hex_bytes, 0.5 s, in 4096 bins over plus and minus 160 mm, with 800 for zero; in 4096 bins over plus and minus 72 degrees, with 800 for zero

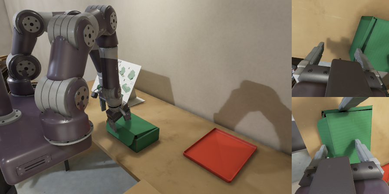R -109 508 798, 11 92 37, 66 -34 67, 85. L -193 516 927, 3 100 -1, 71 -3 -70, 94. Base. Camera 1396, 1 41 91, 100 -2 0

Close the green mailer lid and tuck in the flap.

8429C46D18FD778834188800800800800800800000800800800
